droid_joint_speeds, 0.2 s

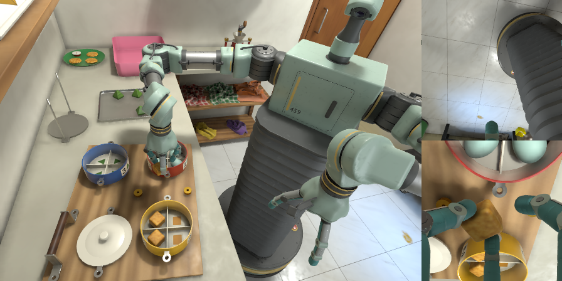R joints 80 62 -81 113 -131 112 90, 438 -332 126, 0 0 -100, -25 97 0, 45, tips 0 -27 147, 31 18 146, -25 15 148. L joints 102 32 -88 112 -116 115 -47, 438 114 238, 0 0 -100, 0 -100 0, 142, tips 0 82 147, 71 -41 147, -71 -41 147. Torso joints 362. Base. Camera 808 30 732, -64 -34 -69, -55 83 10

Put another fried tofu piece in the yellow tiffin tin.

[0.06, -0.65, -0.07, -0.31, -0.08, 0.07, -0.02, 0.70, 0.000, 0.000, 0.000, 0.000, 0.000, 0.000, 0.000, 0.000, 0.000, 0.00, 0.00, 0.00, 0.00, 0.00, 0.00, 0.01, 0.00, 0.000, 0.000, 0.000, 0.000, 0.000, 0.000, 0.000, 0.000, 0.000, 0.000, 0.000, 0.000, 0.00]
